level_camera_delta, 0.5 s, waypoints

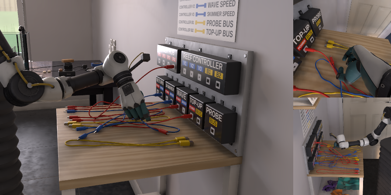R 12 325 938, 47 87 13, 11 9 -99, 12, tips 17 28 106, 17 66 108, 6 43 74, -10 40 66, -21 39 60. Base. Camera 373, 0 26 97, 100 -1 0

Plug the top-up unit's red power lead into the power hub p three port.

R536525493490538500502t500498500i500500500m500500500r500500500l500500499 B500500500
